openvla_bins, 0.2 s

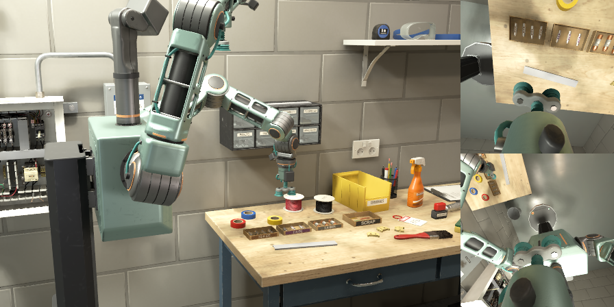R -22 -282 1371, 0 97 23, 32 21 -92, 40. L 198 147 1796, 1 97 23, 98 -5 20, 40. Camera 1641, 0 -97 -23

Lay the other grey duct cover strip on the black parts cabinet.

128 128 128 128 128 128 255 133 166 123 128 132 130 255
